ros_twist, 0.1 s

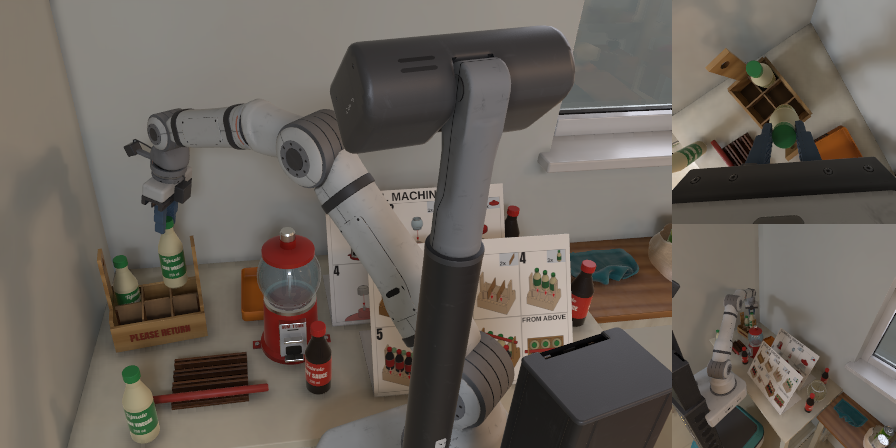R 667 346 261, 15 16 -98, 76 -66 0, 28. Base. Camera -440 413 943, 78 -32 -54, -37 -93 1

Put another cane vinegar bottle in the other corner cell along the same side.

twist: {linear: {x: 0.061, y: -0.050, z: -0.047}, angular: {x: 0.00, y: 0.00, z: 0.00}}
gripper: {position: 0.000}
cmd_vel: {linear: {x: 0.000, y: 0.000}, angular: {z: 0.00}}
